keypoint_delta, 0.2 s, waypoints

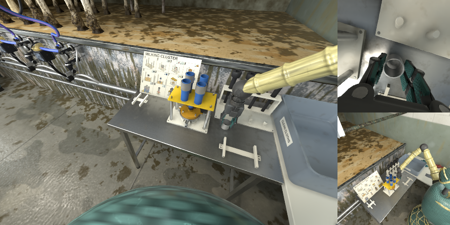R 337 577 485, 0 100 0, 94 0 -35, 47. Camera 623, 0 71 70, 100 0 0

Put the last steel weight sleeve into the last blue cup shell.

R499462501509501497493501503
